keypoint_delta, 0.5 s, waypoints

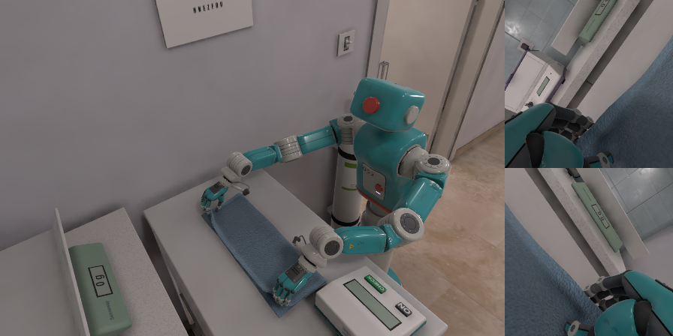R -176 705 702, -23 96 -15, -80 -28 -54, 19, tips 10 17 82, 14 45 83, 3 46 83, -8 45 80, -18 47 72. L 16 705 417, -23 96 -15, 80 27 54, 18, tips 10 -17 82, 14 -45 83, 2 -45 83, -8 -45 80, -19 -47 73. Camera 1573, -5 62 79, 100 8 0

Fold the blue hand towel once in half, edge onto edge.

R503474501511504509488495493t500493500i500508500m500507500r500508500l500507500 L502474502512504508489496492t500508500i500493500m500493500r500492500l500492500
